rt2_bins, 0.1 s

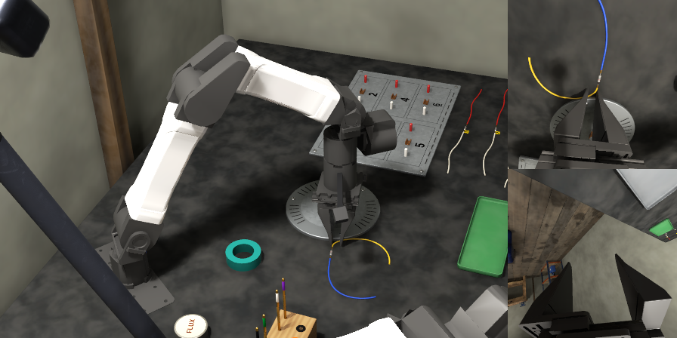R 300 -307 123, 70 4 -72, 11 98 16, 75. L 396 162 13, -5 -7 -100, -72 69 -1, 15. Camera -276 -746 1017, 39 70 -60, 85 -53 -5

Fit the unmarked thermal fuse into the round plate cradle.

0 128 128 128 128 128 128 0 127 128 128 128 129 128 205
